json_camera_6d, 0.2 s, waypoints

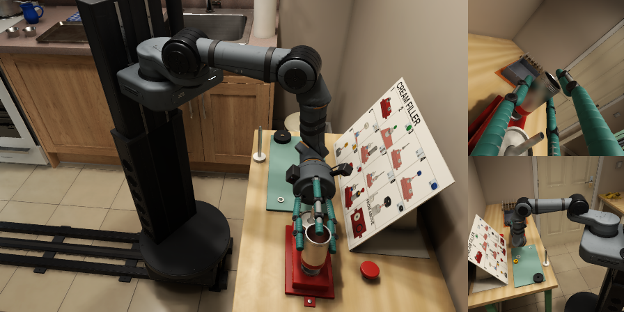R 172 175 713, -13 65 -75, -3 -76 -65, 60. Base. Camera 1615, -2 -75 -66
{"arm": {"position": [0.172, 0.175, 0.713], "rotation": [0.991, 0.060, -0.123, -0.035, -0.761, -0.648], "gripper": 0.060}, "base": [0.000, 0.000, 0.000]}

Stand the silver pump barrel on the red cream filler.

{"arm": {"position": [0.172, 0.185, 0.723], "rotation": [0.991, 0.059, -0.122, -0.035, -0.760, -0.649], "gripper": 0.054}, "base": [0.000, 0.000, 0.000]}
